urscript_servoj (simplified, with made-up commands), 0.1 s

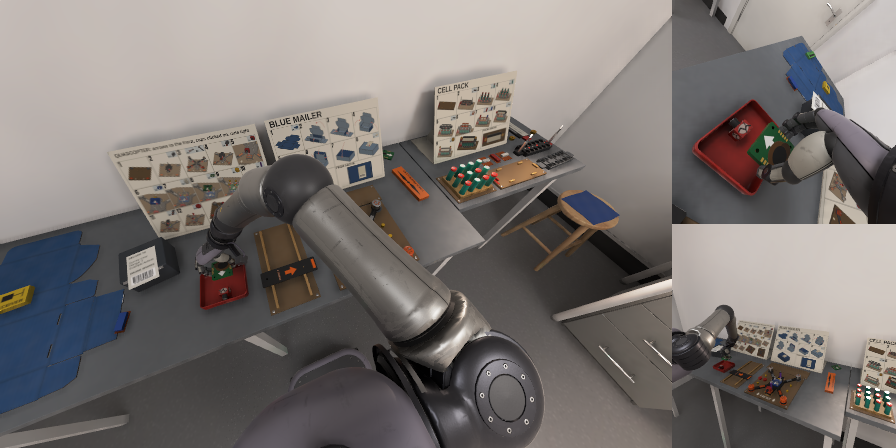R joints 113 -19 24 72 -142 28 84, 479 178 77, 0 -1 -100, 5 100 -1, 49, tips 13 6 104, 20 68 105, 5 68 105, -8 36 46. Torso joints 813. Base. Head -22 55. Camera 118 -27 665, 53 -22 -82, -38 -93 0
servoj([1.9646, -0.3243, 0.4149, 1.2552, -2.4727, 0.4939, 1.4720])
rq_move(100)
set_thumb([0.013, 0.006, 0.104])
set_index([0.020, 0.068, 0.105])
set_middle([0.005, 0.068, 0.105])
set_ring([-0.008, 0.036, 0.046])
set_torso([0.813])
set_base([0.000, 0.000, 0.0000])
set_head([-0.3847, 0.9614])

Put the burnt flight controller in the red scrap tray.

servoj([1.8732, -0.3807, 0.3915, 1.1463, -2.4747, 0.4873, 1.4937])
rq_move(147)
set_thumb([0.014, 0.023, 0.103])
set_index([0.019, 0.059, 0.104])
set_middle([0.005, 0.059, 0.103])
